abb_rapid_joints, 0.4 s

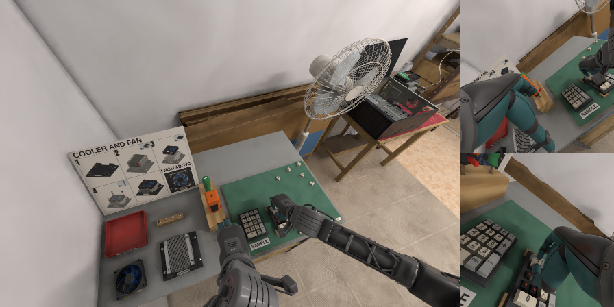R joints 1 55 -36 117 15 -54 49, 436 -258 45, 1 -1 -100, 100 9 0, 4, tips 18 33 106, 18 59 108, 7 45 63, -11 43 56. L joints 7 -5 -60 130 -31 -115 42, 314 -52 248, 0 0 -100, -100 0 0, 96, tips 15 12 123, 21 -106 124, 4 -106 125, -13 -107 122. Torso joints 574. Base. Camera 231 -17 799, 57 -14 -81, -23 -97 0
T_ROB_R: MoveAbsJ [0.8,54.5,-36.1,117.4,14.5,-54.2,48.9], vmax, fine, tool0;
T_ROB_R: g_MoveTo 4.3;
T_ROB_R: Set_thumb [17.8,33.0,106.2];
T_ROB_R: Set_index [18.4,59.3,107.9];
T_ROB_R: Set_middle [6.7,45.3,62.5];
T_ROB_R: Set_ring [-10.7,43.0,55.7];
T_ROB_L: MoveAbsJ [7.3,-5.1,-60.2,130.4,-31.1,-115.1,41.6], vmax, fine, tool0;
T_ROB_L: g_MoveTo 96.0;
T_ROB_L: Set_thumb [15.0,12.0,123.1];
T_ROB_L: Set_index [21.1,-105.6,124.2];
T_ROB_L: Set_middle [4.0,-106.2,125.3];
T_ROB_L: Set_ring [-12.6,-106.9,121.5];
Set_torso [573.9];
Set_base [0.0,0.0,0.0];

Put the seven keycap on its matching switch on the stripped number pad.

T_ROB_R: MoveAbsJ [0.7,54.3,-36.1,117.1,14.4,-53.8,48.9], vmax, fine, tool0;
T_ROB_R: g_MoveTo 0.0;
T_ROB_R: Set_thumb [18.0,36.1,103.8];
T_ROB_R: Set_index [19.3,54.0,105.4];
T_ROB_R: Set_middle [6.8,44.6,63.2];
T_ROB_R: Set_ring [-10.8,43.0,55.6];
